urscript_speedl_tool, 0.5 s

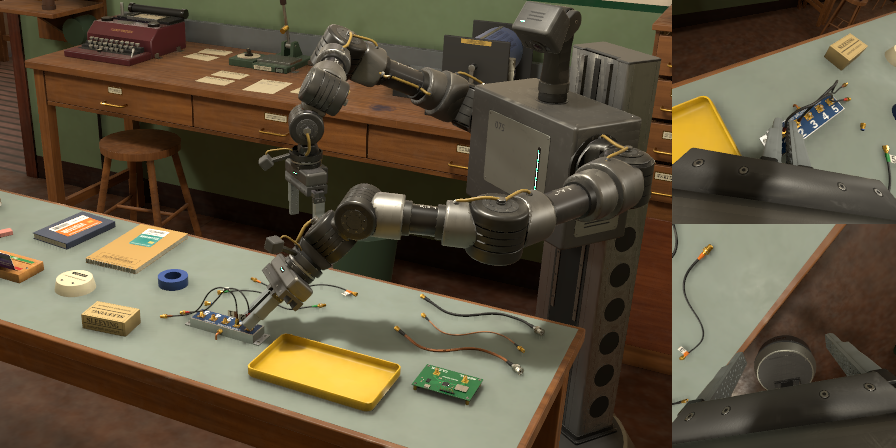R -51 768 1794, 0 100 0, -45 0 90, 110. L -140 810 1431, -69 68 -25, -33 1 94, 7. Camera 849, 1 40 92, 100 -2 0

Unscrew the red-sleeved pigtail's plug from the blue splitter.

speedl(in_tool([0.000, -0.001, 0.000, 0.00, 0.00, 0.00]), a=5) # right
rq_move(0) # right
speedl(in_tool([-0.002, -0.003, -0.002, 0.08, 0.00, -0.06]), a=5) # left
rq_move(254) # left
